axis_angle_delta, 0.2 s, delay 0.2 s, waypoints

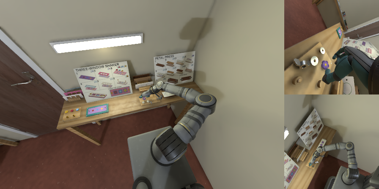R 498 -13 847, 33 7 -94, 2 100 8, 24, tips 14 14 91, 13 65 91, 5 37 62. Base. Camera 12 138 1543, 59 -16 -79, -26 -96 0

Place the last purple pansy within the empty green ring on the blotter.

position: 0.1 0.1 -0.9; rotation: 0.09 -0.14 -0.99 0.5; thumb: 0.0 0.0 0.0; index: 0.0 -0.1 0.0; middle: 0.0 0.0 -0.1
base: 0.0 0.0 0.0
